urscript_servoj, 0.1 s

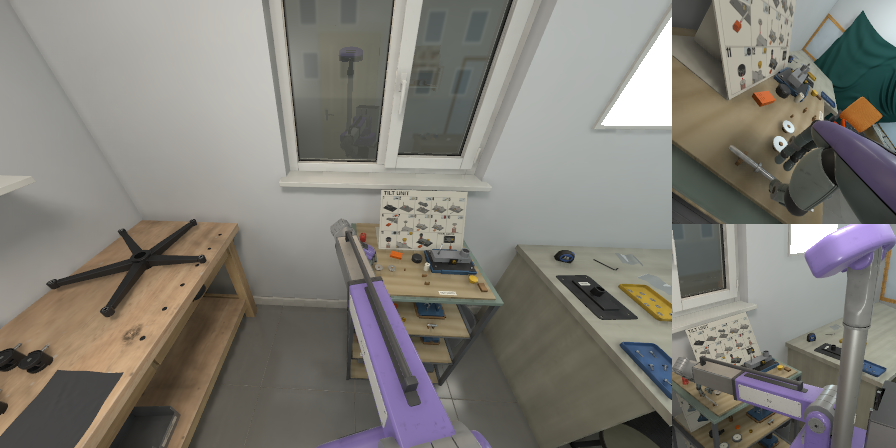R joints 2 86 194 -36 -95 103, 706 -139 59, 0 0 -100, -28 -96 1, 20, tips 15 30 122, 23 65 123, 6 65 123, -9 32 78, -18 32 70. Torso joints 703. Base. Camera 42 151 798, 79 -18 -59, -23 -97 0
servoj([0.0408, 1.5065, 0.194, -0.6318, -1.6661, 1.8010])
rq_move(201)
set_thumb([0.015, 0.030, 0.122])
set_index([0.023, 0.065, 0.123])
set_middle([0.006, 0.065, 0.123])
set_ring([-0.009, 0.032, 0.078])
set_little([-0.018, 0.032, 0.070])
set_torso([0.703])
set_base([0.000, 0.000, 0.0000])

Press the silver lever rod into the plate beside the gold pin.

rq_move(200)
set_middle([0.007, 0.065, 0.123])
set_ring([-0.009, 0.031, 0.078])
set_little([-0.018, 0.032, 0.071])
